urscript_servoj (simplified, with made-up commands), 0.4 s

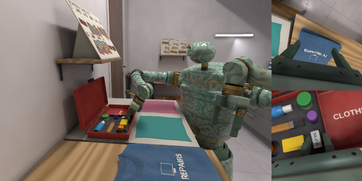R joints 115 32 -102 110 101 -116 -27, 594 -184 38, 45 -34 -83, -59 -81 1, 35. L joints 123 74 -77 127 147 -130 78, 450 324 167, 20 2 -98, 38 92 9, 96. Torso joints 155. Base. Camera 969 608 427, -47 -85 -24, -87 49 1
right: servoj([2.0125, 0.5644, -1.7853, 1.9252, 1.7545, -2.0252, -0.4677])
right: rq_move(173)
left: servoj([2.1553, 1.2845, -1.3426, 2.2183, 2.5725, -2.2652, 1.3679])
left: rq_move(33)
set_torso([0.155])
set_base([0.000, 0.000, 0.0000])

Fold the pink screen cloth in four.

right: servoj([2.1181, 0.5854, -1.7808, 1.9745, 1.8923, -2.0589, -0.3499])
left: servoj([2.1561, 1.2836, -1.3429, 2.2186, 2.5731, -2.2657, 1.3694])
set_base([0.000, 0.000, 0.0004])
